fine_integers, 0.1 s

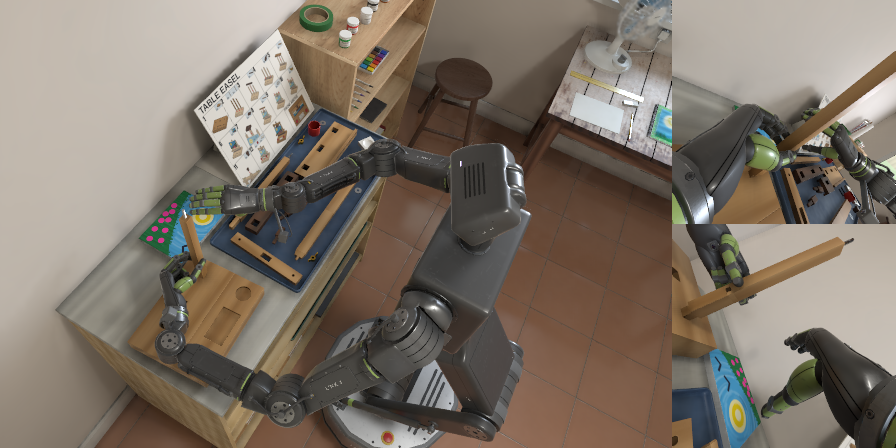R 644 100 138, 77 19 -61, 35 68 64, 96, tips 15 -12 123, 21 106 124, 4 106 125, -13 107 122, -28 104 102. L 587 240 140, -7 -99 -8, -100 8 -5, 14, tips 16 -32 126, 22 -61 124, 3 -60 123, -9 -40 66, -22 -39 60. Base. Camera 82 641 1276, 19 -51 -84, -86 -49 10
64428,9961,13776,8049,21676,6328,9600,1500,-1209,12305,2110,10569,12422,396,10636,12531,-1254,10674,12161,-2815,10439,10221,58687,24004,13978,11893,-13383,11510,1413,1589,-3173,12593,2167,-6144,12411,330,-6029,12337,-949,-4037,6605,-2155,-3859,5980,0,0,0

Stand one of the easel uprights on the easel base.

64428,9974,13774,8049,21677,6327,9600,1492,-1200,12307,2113,10562,12425,393,10631,12533,-1256,10666,12164,-2816,10434,10224,58654,23970,13002,11883,-13390,11499,0,1683,-5851,11669,2097,-4964,11930,426,-4934,11806,-948,-4032,6605,-2177,-3894,6016,1,-4,2
